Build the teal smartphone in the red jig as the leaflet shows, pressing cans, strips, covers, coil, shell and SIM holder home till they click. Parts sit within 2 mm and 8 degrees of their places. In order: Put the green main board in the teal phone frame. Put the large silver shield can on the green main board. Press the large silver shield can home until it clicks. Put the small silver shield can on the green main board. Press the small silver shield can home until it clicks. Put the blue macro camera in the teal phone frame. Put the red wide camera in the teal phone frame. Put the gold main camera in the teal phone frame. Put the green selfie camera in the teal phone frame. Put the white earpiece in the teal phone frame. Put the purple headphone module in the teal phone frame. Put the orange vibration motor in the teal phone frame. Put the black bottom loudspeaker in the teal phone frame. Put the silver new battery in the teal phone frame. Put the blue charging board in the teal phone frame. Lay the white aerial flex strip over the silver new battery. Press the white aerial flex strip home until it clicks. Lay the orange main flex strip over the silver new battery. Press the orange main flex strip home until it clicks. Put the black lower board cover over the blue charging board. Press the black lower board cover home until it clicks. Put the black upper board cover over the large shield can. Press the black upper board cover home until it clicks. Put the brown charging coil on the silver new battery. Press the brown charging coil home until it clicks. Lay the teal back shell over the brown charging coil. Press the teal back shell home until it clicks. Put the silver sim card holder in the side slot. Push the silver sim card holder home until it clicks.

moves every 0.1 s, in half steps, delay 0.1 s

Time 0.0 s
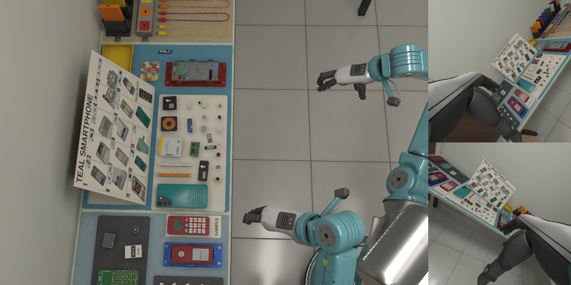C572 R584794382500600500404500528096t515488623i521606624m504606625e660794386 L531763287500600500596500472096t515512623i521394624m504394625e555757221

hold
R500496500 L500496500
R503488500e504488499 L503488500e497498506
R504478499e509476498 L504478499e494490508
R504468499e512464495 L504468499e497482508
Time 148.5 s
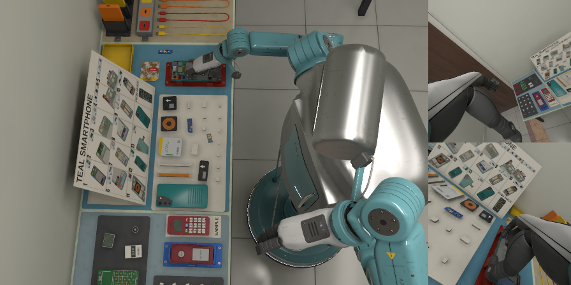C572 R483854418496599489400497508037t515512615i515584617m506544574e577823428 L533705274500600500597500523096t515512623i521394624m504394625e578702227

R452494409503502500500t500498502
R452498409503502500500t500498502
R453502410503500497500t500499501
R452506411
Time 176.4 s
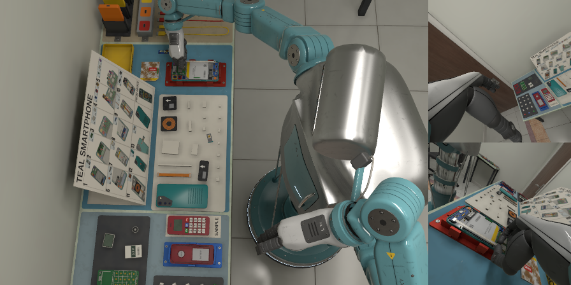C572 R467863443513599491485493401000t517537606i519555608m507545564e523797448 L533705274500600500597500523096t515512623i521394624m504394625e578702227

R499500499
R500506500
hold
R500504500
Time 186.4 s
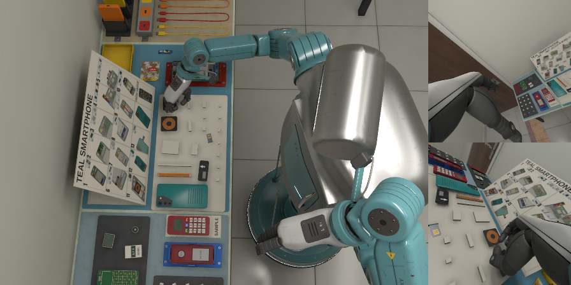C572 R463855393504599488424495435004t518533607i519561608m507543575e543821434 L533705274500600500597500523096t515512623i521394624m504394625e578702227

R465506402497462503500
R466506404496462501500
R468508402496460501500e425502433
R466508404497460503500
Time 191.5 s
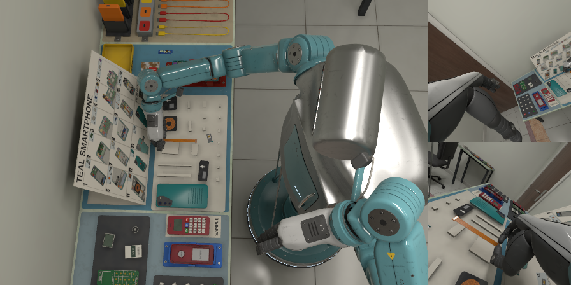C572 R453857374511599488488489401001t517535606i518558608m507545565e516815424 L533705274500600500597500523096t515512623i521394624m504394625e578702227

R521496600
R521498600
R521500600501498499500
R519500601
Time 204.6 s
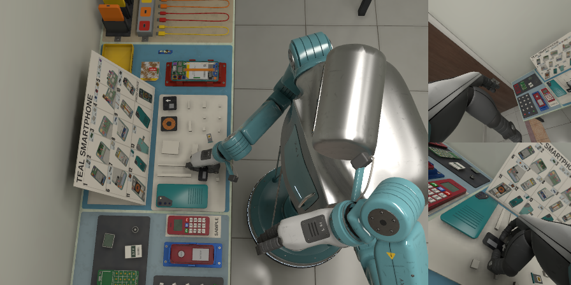C572 R484868346499599488401500515014t517526606i518567608m506544570e556834404 L533705274500600500597500523096t515512623i521394624m504394625e578702227

R500480500t500504499i500495498m500500497
R500476500
R500482500m500500497
R500490500
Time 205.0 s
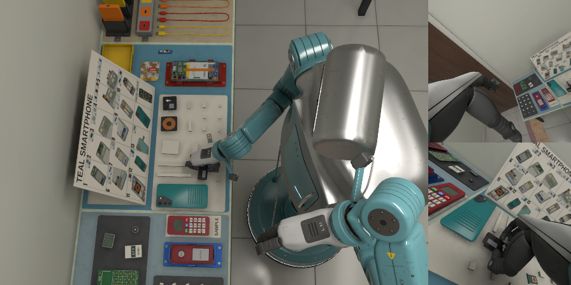C572 R484864346499599488401500515014t517526607i517567608m506544567e555835404 L533705274500600500597500523096t515512623i521394624m504394625e578702227

R500496500
Rm500501499
hold
R500500500
R500496506
R501486513
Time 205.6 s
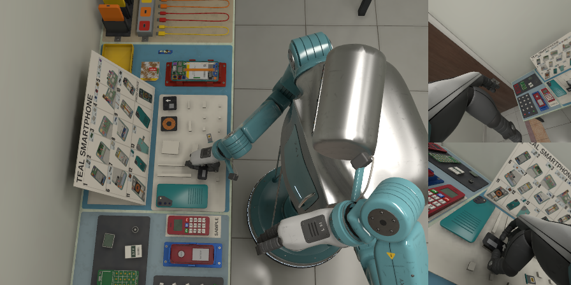C572 R484864346499599488401500515014t517526607i517567608m506545565e555834404 L533705274500600500597500523096t515512623i521394624m504394625e578702227

R503480530
R505478553
R508480574499498501500e514484571
R510484594e521472592
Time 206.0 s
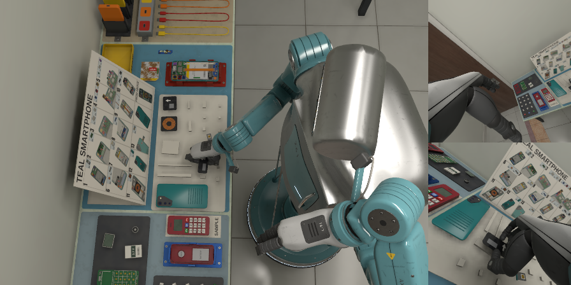C572 R485860355498599488401500514014t517526607i517567608m506545565e557833413 L533705274500600500597500523096t515512623i521394624m504394625e578702227

R509488605499498499500
R509490608500498500500
R510492607500498500500
R510494607500496500500
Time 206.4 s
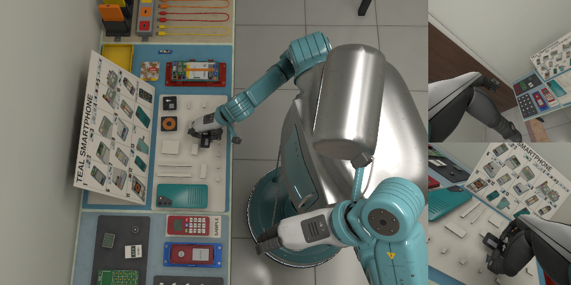C572 R487857377498599487401500513014t517526607i517567608m506545565e565822434 L533705274500600500597500523096t515512623i521394624m504394625e578702227

R510496607
R510498607499498501500
R509500608499498501500
R509502608e540410556
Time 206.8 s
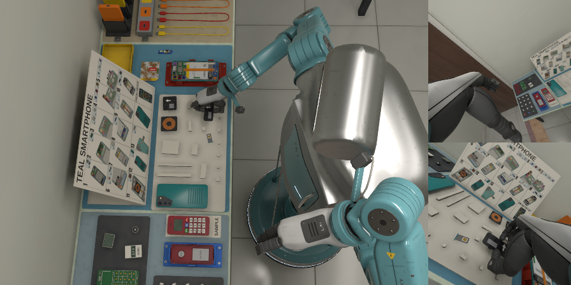C572 R490856400498599486401500510014t517526607i517567608m506545565e575805451 L533705274500600500597500523096t515512623i521394624m504394625e578702227

R509506605501498501500
R509508600
R507510588500498500500e532460511
R506510575e530486497
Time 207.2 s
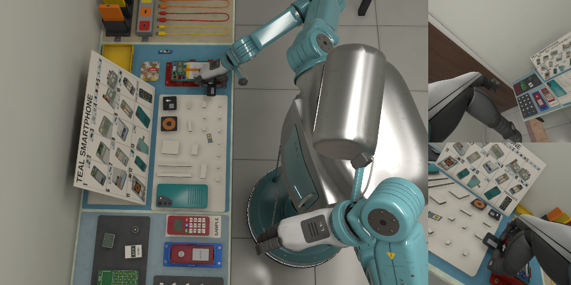C572 R492858422498599486400499509014t517526607i517567608m506545565e581790457 L533705274500600500597500523096t515512623i521394624m504394625e578702227

R504514561e527500491
R504516545501500501500e520506490
R503516530e512512489
R503514516e509514489
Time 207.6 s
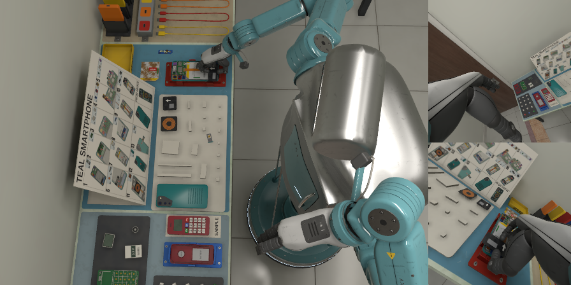C572 R493861434498599486400499508014t517526607i517567608m506545565e585791455 L533705274500600500597500523096t515512623i521394624m504394625e578702227

R500508506e506512492
Re502506496
R500502500
hold
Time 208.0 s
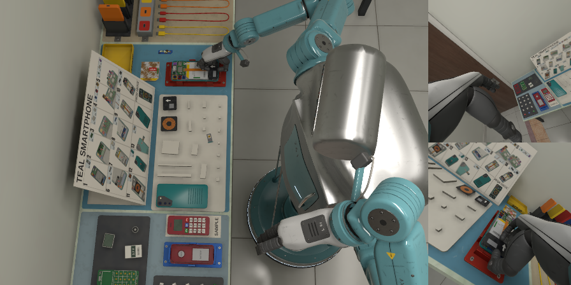C572 R493862435497599486400499508014t517526607i517567608m506545565e586792454 L533705274500600500597500523096t515512623i521394624m504394625e578702227

hold
R500502500500498500500
R500504503
hold
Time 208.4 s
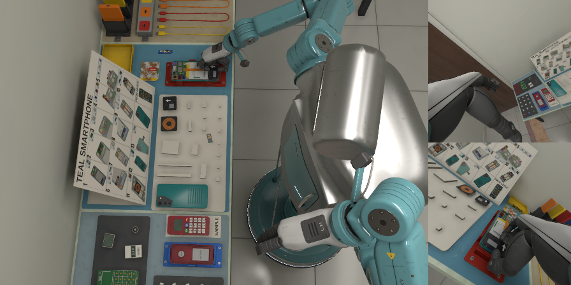C572 R493863436498599486400499507014t517526607i517567608m506545565e586792455 L533705274500600500597500523096t515512623i521394624m504394625e578702227

Rt501504498
hold
hold
R500500500499504501500
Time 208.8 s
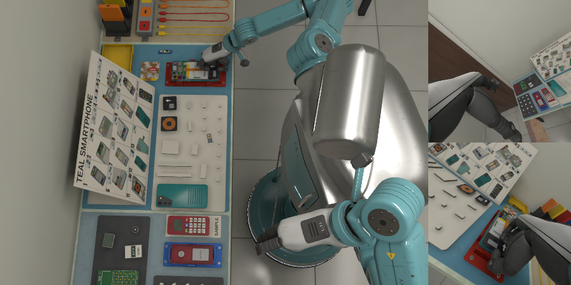C572 R493863436498599486400499507014t518526606i517567608m506545565e585792455 L533705274500600500597500523096t515512623i521394624m504394625e578702227

R500500500499508501500
R501500499499508501500
hold
hold
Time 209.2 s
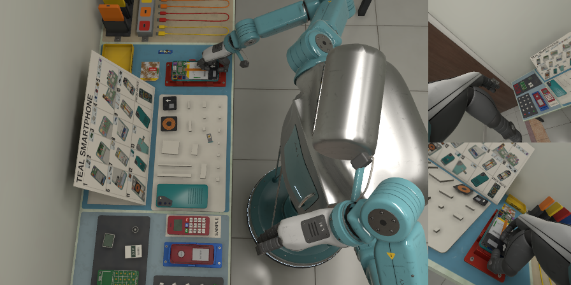C572 R493863436496599485401498512014t518527606i517567608m506545565e587794453 L533705274500600500597500523096t515512623i521394624m504394625e578702227

R500500500t500503499i501496499
Rt500501500i500499500
Rt500499500i500501500
Rt500498500
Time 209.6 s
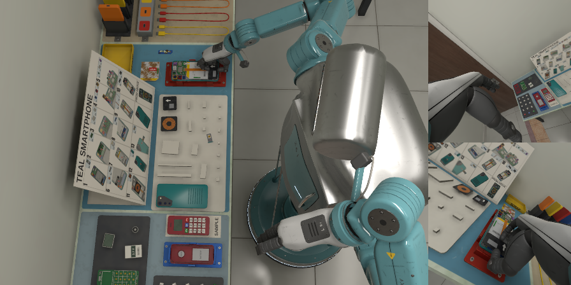C572 R493863436496599485401498512014t518526606i517567608m506545565e587794453 L533705274500600500597500523096t515512623i521394624m504394625e578702227

Rt500497500i500502500
Rt500498500
Ri500502500
R500494500501496499500
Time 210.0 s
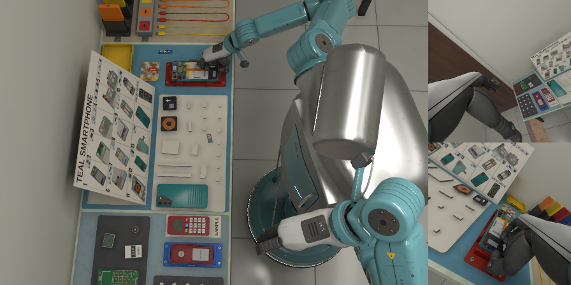C572 R493863436496599485401498512018t518524606i517569608m506545565e587794453 L533705274500600500597500523096t515512623i521394624m504394625e578702227

R499486499504492499500m500500501
R497484500506492497500t499500500m500499505e494492508
R499486501504494496500m500499507e496498504
R499492501m500500506e499500501
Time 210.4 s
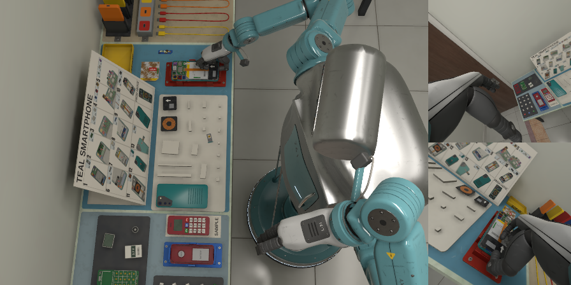C572 R493860436499599488400500507018t517524606i517570608m506544569e586792454 L533705274500600500597500523096t515512623i521394624m504394625e578702227

R500496500500498500500i500499499m500500504
R500500500
Rm500500502
hold
hold
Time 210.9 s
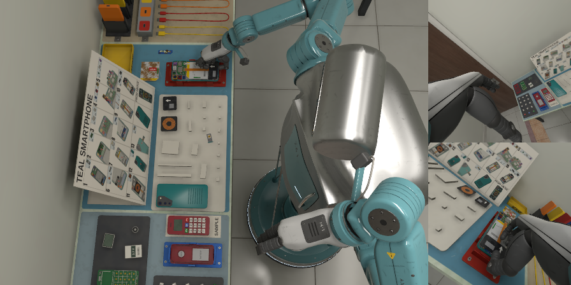C572 R493860436499599488400500506018t517524606i517569607m506544574e586792455 L533705274500600500597500523096t515512623i521394624m504394625e578702227

R500502500t500505500i500495500e502506496
R501506501e503512492
R500510503500498500500i500495500e502516490
R499510501t500502500i500496500e502516490
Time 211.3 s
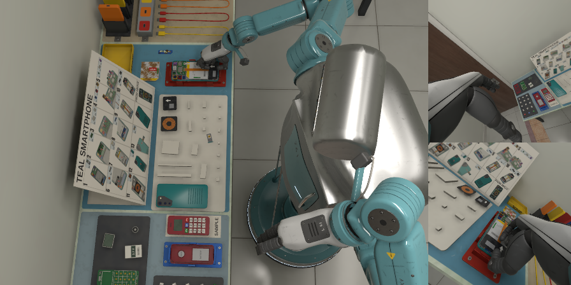C572 R493861436499599488400500505011t517528606i518565608m506544574e586794453 L533705274500600500597500523096t515512623i521394624m504394625e578702227

R500508500t500502500e500510494
Rt500502500i500498500e500504497
R500504500t500501500
R500508500t501502498i501496498m500500499
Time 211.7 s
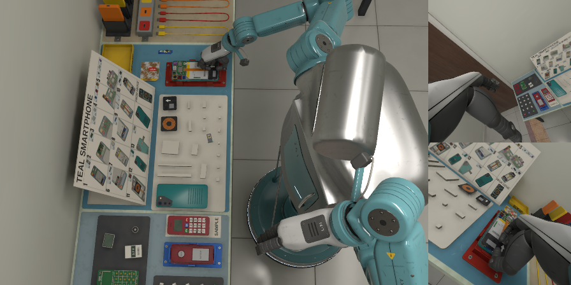C572 R493862436499599488400500505007t517531606i518562608m506544574e586796452 L533705274500600500597500523096t515512623i521394624m504394625e578702227

R500510500t500501500i500499500m499500500
R500510500t500503499i500497499m500500499
R500512500t500501501i500502501m500500501
R501518501i499502501
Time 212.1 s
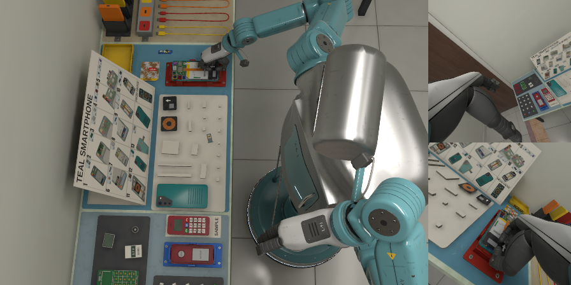C572 R493863436499599488400499505004t518533605i518560606m506544574e586796452 L533705273500600500597500523096t515512623i521394624m504394625e578702227

R501520501t500500502i499503502
R501522501t500499503
Ri499503503
R501518501t500498503i499504503
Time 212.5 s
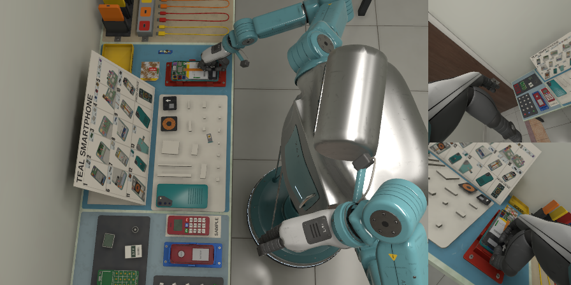C572 R493863436498599488400499505003t518534605i518560606m506544574e586796452 L534705273500600500597500523096t515512623i521394624m504394625e578702227

R501504501
R501490501i499504504
R499484501t500497503i499504503
R500482500t500499501i500501501
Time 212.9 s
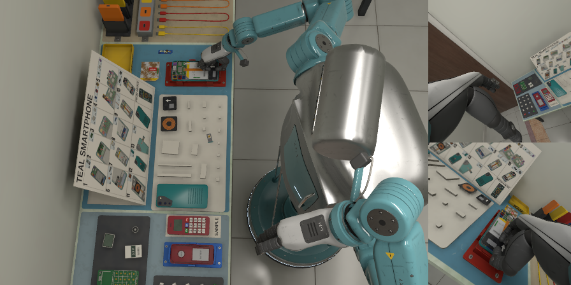C572 R493862436499599488400500505007t518532608i517564610m506544575e586795452 L533705274500600500597500523096t515512623i521394624m504394625e578702227

R501486499t500500499i500498498
R500490500
hold
R500498500
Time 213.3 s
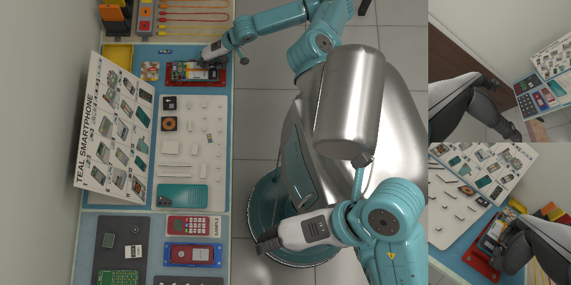C572 R493859436499599488400500505006t518532607i518562608m506544575e587795453 L533705274500600500597500523096t515512623i521394624m504394625e578702227

Ri500499500
hold
R499498499t500497500i500503500
R494490497500498500500t499491500i499509499
R488482492t499487500i499514499
R473480479t497488501i498512500
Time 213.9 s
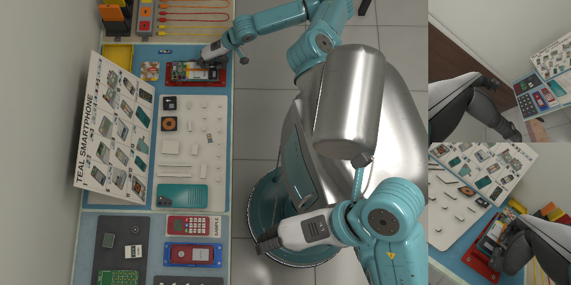C572 R492858436499599488400500504015t517526607i517568608m506544575e586794454 L533705274500600500597500523096t515512623i521394624m504394625e578702227

R455482465500498500500t498492500i499507500
R437488455
R426494448500496500500t501499500
R422502444500496500500
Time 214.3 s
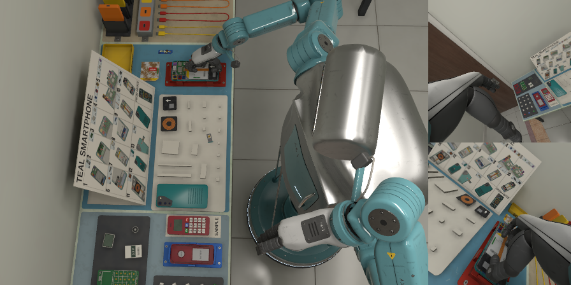C572 R481855428500599488400500503029t515516607i516578607m506544575e572799455 L533705274500600500597500523096t515512623i521394624m504394625e578702227

R423508443500496500500
R426512446
R432514451500498500500
R443518458500498500500
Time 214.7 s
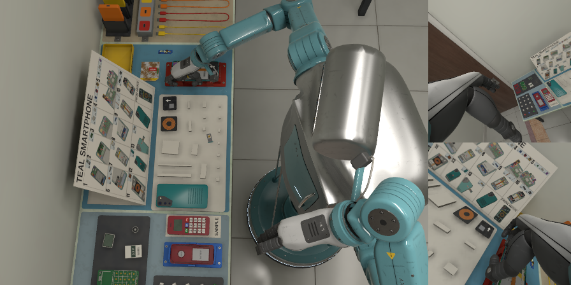C572 R465857416501599488400501500029t516516607i516578607m506544575e553806452 L533705274500600500597500523096t515512623i521394624m504394625e578702227

R452520465
R466522474499498501500
R477522483
R489518491
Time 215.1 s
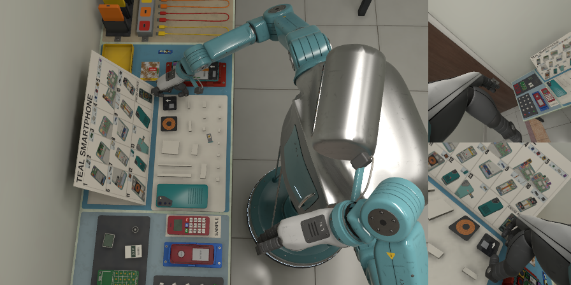C572 R456861409501599488400501499029t516516607i516578607m506544575e545811447 L533705274500600500597500523096t515512623i521394624m504394625e578702227

R496512496
hold
R500502500
hold
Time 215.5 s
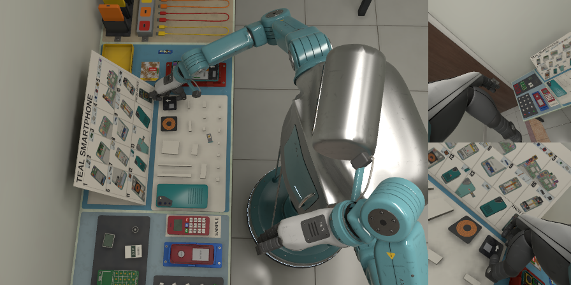C572 R455863408501599488400500499029t516516607i516578607m506544575e545812446 L533705274500600500597500523096t515512623i521394624m504394625e578702227

hold
R499508499
R499518496
R499522496
R499522499
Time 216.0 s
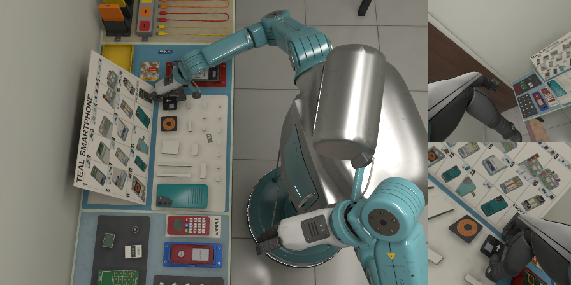C572 R455866408501599488400500499029t516516607i516578607m506544575e545813444 L533705274500600500597500523096t515512623i521394624m504394625e578702227

R500516500
R500508500
hold
hold
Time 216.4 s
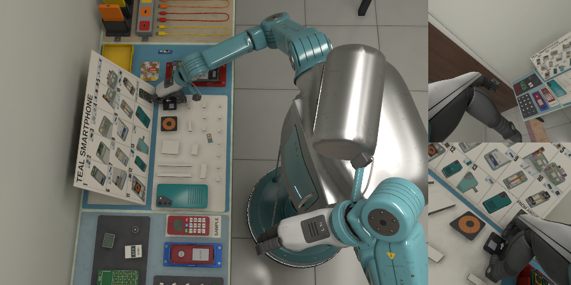C572 R454869408501599488400500499029t516516607i516578607m506544575e545814444 L533705274500600500597500523096t515512623i521394624m504394625e578702227

R500500500t500504499i500497500
Rt501506499i501495500
Rt501506499
Rt500501500i500499500
Rt500503499i500496499m500500498
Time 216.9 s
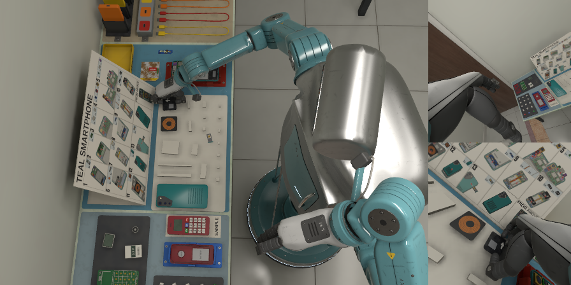C572 R454869408500599488400500499026t517519607i516576608m506544575e545814444 L533705274500600500597500523096t515512623i521394624m504394625e578702227

Rm500500497
Rm500500497
R500498500t500504499m500500497
R500494500m500500497
R500484500m500500497
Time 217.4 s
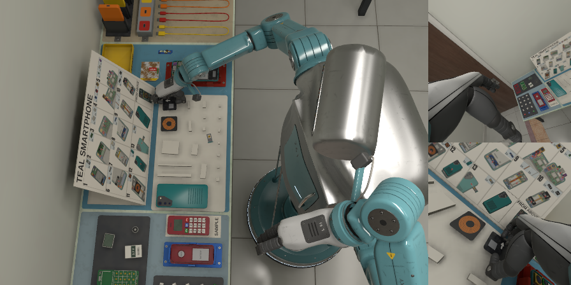C572 R454868408501599488400500499026t517518607i516576608m506544570e545814444 L533705274500600500597500523096t515512623i521394624m504394625e578702227

R500478500
R500480500m500500497
R500486500
R500492500
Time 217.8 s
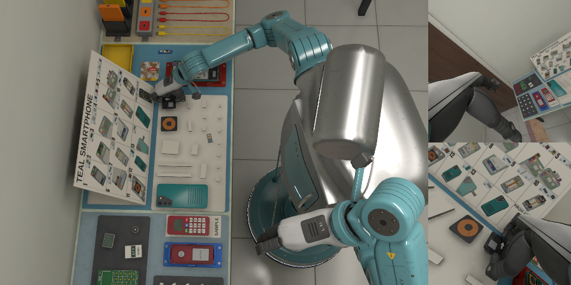C572 R454864408500599488400500499026t517518607i516576608m506544567e545812445 L533705274500600500597500523096t515512623i521394624m504394625e578702227

Rm500501498
hold
hold
R501490504
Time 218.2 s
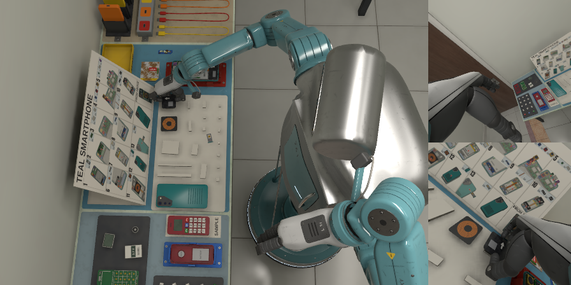C572 R454864408501599488400500499027t517518607i516576608m506545565e545812445 L533705274500600500597500523096t515512623i521394624m504394625e578702227

R502480511
R506472527499502501500
R513472545
R518476565501504501500
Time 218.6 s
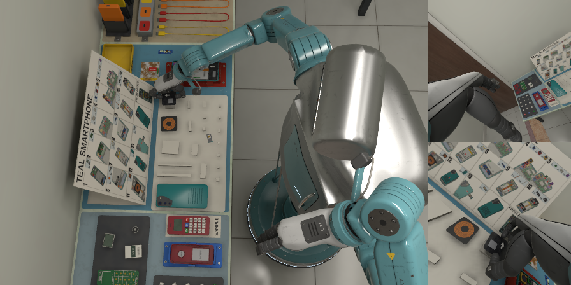C572 R455859412500599487400500500027t517518607i516576608m506545565e547808450 L533705274500600500597500523096t515512623i521394624m504394625e578702227

R522480580501504501500
R522490583500504500500
R519498577500504500500
R517508566500504500500
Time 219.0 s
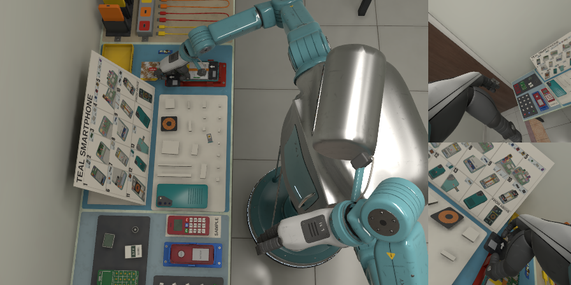C572 R460856428499599487400499502027t517518607i516576608m506545565e555800456 L533705274500600500597500523096t515512623i521394624m504394625e578702227

R516514556500504500500
R512518540
R507520526500502500500
R502518514
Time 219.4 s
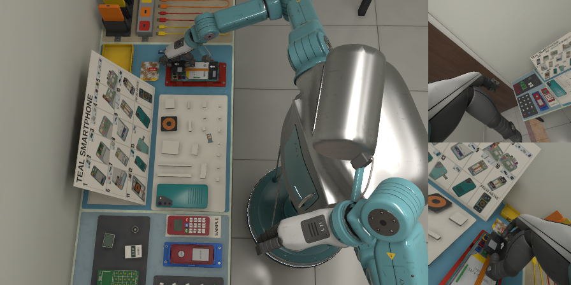C572 R463859439498599487400499505027t517519607i516576608m506545565e558798458 L533705274500600500597500523096t515512623i521394624m504394625e578702227

R501514504
hold
R500502500
hold
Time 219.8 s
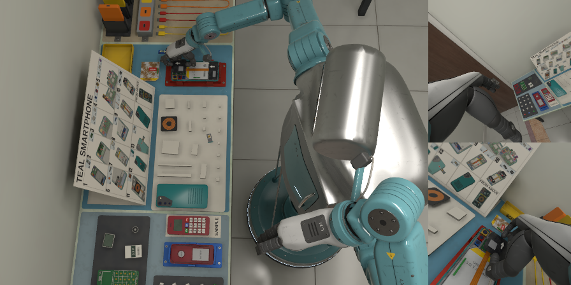C572 R463861440498599487400499505027t517519607i516576608m506545565e558799457 L533705274500600500597500523096t515512623i521394624m504394625e578702227

hold
R499504499
R499510499500502500500
R499508499t499504499i501495498
R499504499
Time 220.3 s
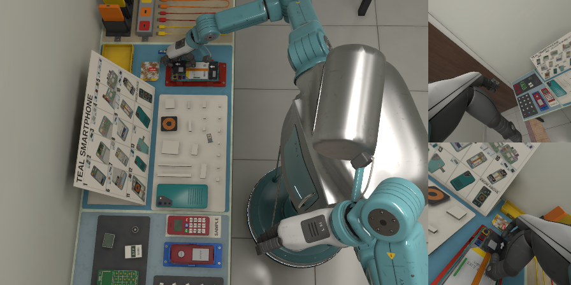C572 R463863440498599487400499506027t516518607i516576608m506545565e558800457 L533705274500600500597500523096t515512623i521394624m504394625e578702227

hold
hold
hold
Rt500502500i500498500
Rt501500500i500500501
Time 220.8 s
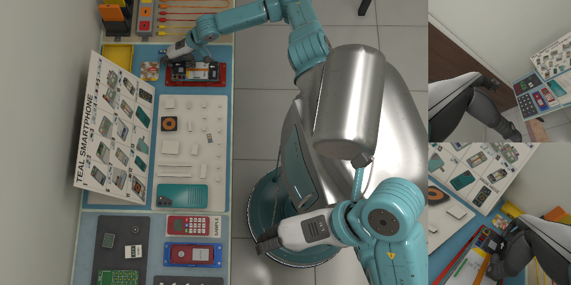C572 R463863440498599487400499506027t516518607i516576608m506545565e558800457 L533705274500600500597500523096t515512623i521394624m504394625e578702227

Rt500499500i500501500
Rt499498500i500502499
hold
Rt500498500i500502500m500499505
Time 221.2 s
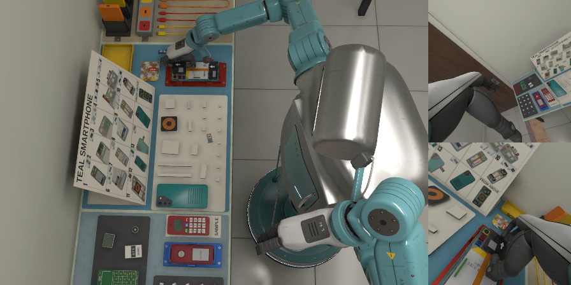C572 R463863440498599487400499506030t515517607i516577607m506545565e558800457 L533705274500600500597500523096t515512623i521394624m504394625e578702227

Rm500500506
Rm500500506
R500496500m500500505
R500490500501498499500
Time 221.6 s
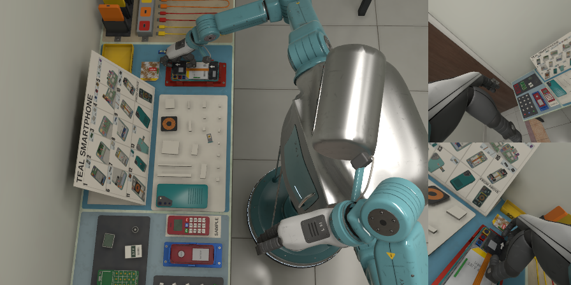C572 R463863440498599487400499506031t516516607i516578608m506544572e558800457 L533705274500600500597500523096t515512623i521394624m504394625e578702227

R500486500
R499486499501498499500
R499490499
hold
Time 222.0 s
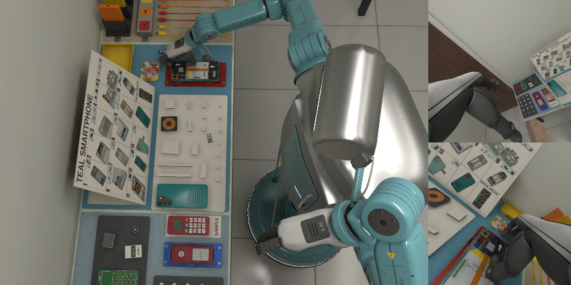C572 R463860440499599488400500504031t516516607i516578608m506544574e557798458 L533705274500600500597500523096t515512623i521394624m504394625e578702227

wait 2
Rt501505499i500494500
R500504500t502511499i501489500
R500506500t500505499i500495499
R500508500t500499500i500499500
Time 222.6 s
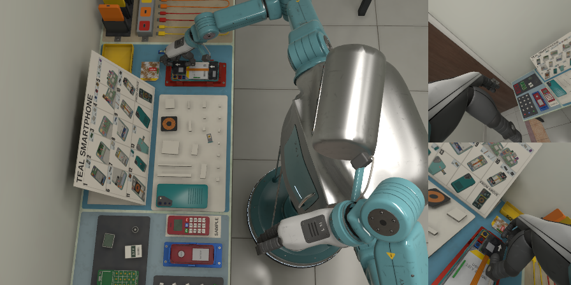C572 R463860439499599488400500505020t517522606i517571608m506544574e557798457 L533705274500600500597500523096t515512623i521394624m504394625e578702227

R500508500t500499500i500497500
R500506500t500501500
R500504500t500503500
Rt500504500
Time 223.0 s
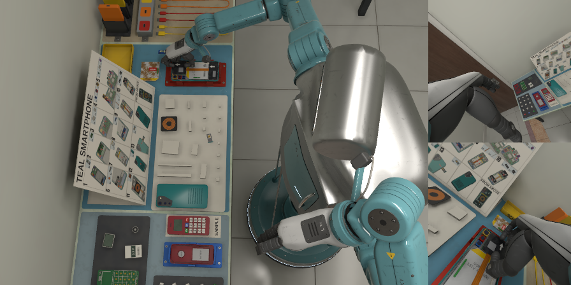C572 R463862439499599488400500505019t517522606i517568607m506544574e557799457 L533705274500600500597500523096t515512623i521394624m504394625e578702227

R500504500t501508498i501492497m500500499
R500508500t500501500i500500501m500500501
R500510500t500502500i500498500m500499500
R500512500t500498501i499504501m500500501
